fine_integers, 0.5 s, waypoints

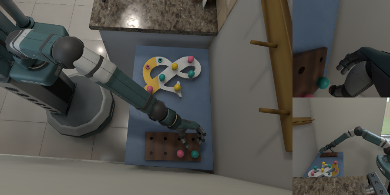R 820 -267 75, 40 -70 -59, 87 49 0, 39, tips 15 20 124, 24 74 125, 7 74 125. Base. Camera 633 -366 895, -5 31 -95, 99 16 0
81954,-26724,7519,11420,19543,-5811,3905,1503,1969,12410,2390,7393,12511,658,7355,12543,0,0,0

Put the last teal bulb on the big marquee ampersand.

83341,-29538,4543,12281,19791,-5829,3881,1536,2049,12452,2384,7330,12507,655,7361,12539,-1,0,-1
